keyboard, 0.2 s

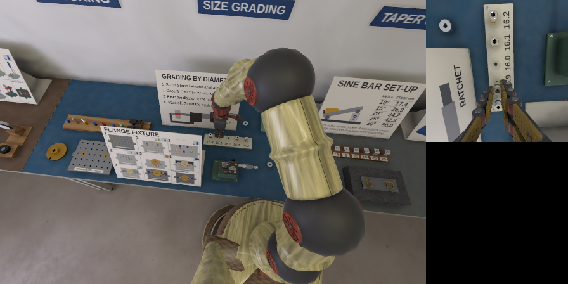R 35 866 446, -1 100 -1, -12 -1 -99, 14. Camera 941, 0 91 41, 100 0 0

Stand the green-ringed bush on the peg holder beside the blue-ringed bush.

> f6 x14
